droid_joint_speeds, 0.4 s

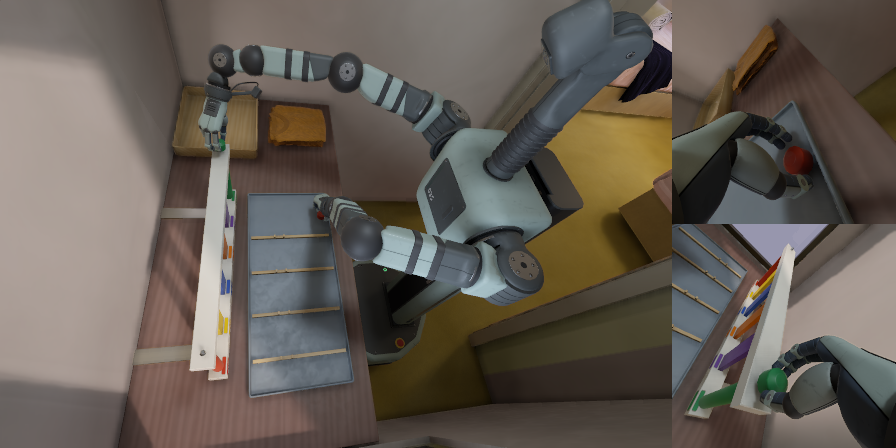R joints 107 21 32 31 0 -71 -81, 667 -248 1067, 0 0 -100, 37 93 0, 24, tips 13 21 104, 21 57 105, 6 57 105, -9 36 47. L joints 90 -15 48 89 14 16 -66, 348 -191 809, 0 0 -100, -25 97 -1, 45, tips 13 -11 105, 20 -68 106, 5 -68 105, -9 -34 56. Torso joints 780. Base. Camera 546 391 1727, -22 -49 -84, -98 11 19

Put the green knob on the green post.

[-0.02, 0.01, 0.00, 0.01, -0.01, 0.02, -0.01, 0.90, 0.000, 0.000, 0.000, 0.000, 0.000, 0.000, 0.000, 0.000, 0.000, 0.000, 0.000, 0.000, -0.08, 0.03, 0.06, -0.04, 0.05, 0.01, -0.09, 0.44, 0.000, 0.000, 0.000, 0.000, 0.000, 0.000, 0.000, 0.000, 0.000, 0.000, 0.000, 0.000, -0.005, 0.000, 0.000, 0.000]
